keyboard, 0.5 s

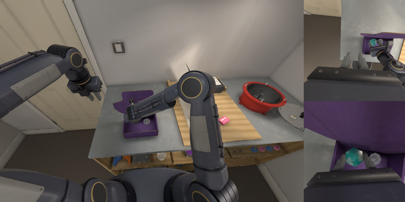R -120 639 418, -16 88 44, 94 -1 35, 54. L -267 389 370, -1 99 17, 100 0 8, 24. Base. Head -4 48. Camera 717, 0 74 67, 100 0 0

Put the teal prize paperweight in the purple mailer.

R> d1 f48 x6
